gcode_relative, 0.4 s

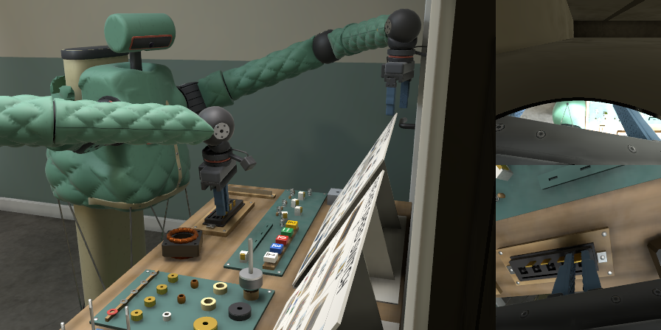R 600 -299 45, -2 12 -99, 22 -97 -12, 11. L 881 124 246, 0 0 -100, 0 -100 0, 110. Camera 1260 -1222 491, -51 81 -29, 85 53 -1

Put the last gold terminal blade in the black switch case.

T1 G91 G1 X-1.6 Y-3.9 Z-1.4 A-0.4 B-0.3 C0.0 S8.2
T2 G91 G1 X0.0 Y-0.1 Z0.0
